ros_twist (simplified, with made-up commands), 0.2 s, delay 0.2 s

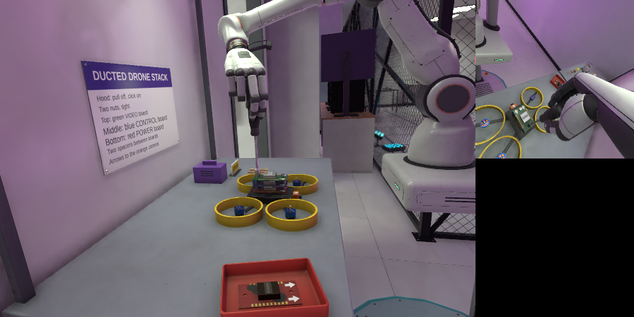R 571 70 1141, 1 1 -100, -45 89 0, 32, tips 22 37 176, 34 90 178, 9 92 178, -14 57 94, -30 55 85. Base. Camera 383 887 1215, 28 -93 -25, -96 -27 -8

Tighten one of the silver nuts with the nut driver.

twist: {linear: {x: 0.001, y: -0.005, z: 0.005}, angular: {x: -0.01, y: 0.03, z: -1.58}}
gripper: {position: 0.030}
thumb: {thumb_x: 0.000, thumb_y: 0.000, thumb_z: 0.000}
index: {index_x: 0.000, index_y: -0.018, index_z: 0.000}
middle: {middle_x: 0.000, middle_y: 0.000, middle_z: 0.000}
ring: {ring_x: 0.000, ring_y: 0.000, ring_z: 0.000}
little: {little_x: 0.000, little_y: 0.000, little_z: 0.000}
cmd_vel: {linear: {x: 0.000, y: 0.000}, angular: {z: 0.00}}
